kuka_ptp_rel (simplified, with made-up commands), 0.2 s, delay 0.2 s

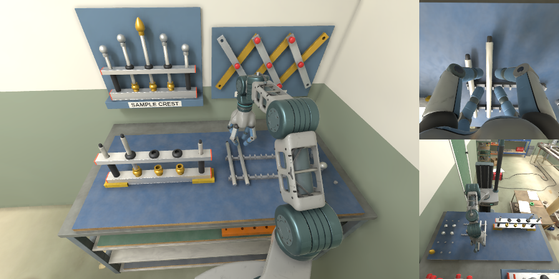R joints 32 -39 37 70 -5 77 147, 646 -23 93, -8 1 -100, -70 -71 5, 40, tips 0 -29 158, 29 0 157, 0 29 158, -29 0 157. Torso joints 585. Base. Head -4 43. Camera 23 158 682, 73 -5 -68, -6 -100 0

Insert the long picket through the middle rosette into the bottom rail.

PTP_REL {A1 -0.03, A2 0.11, A3 0.06, A4 -0.06, A5 -0.05, A6 0.01, A7 -0.03}
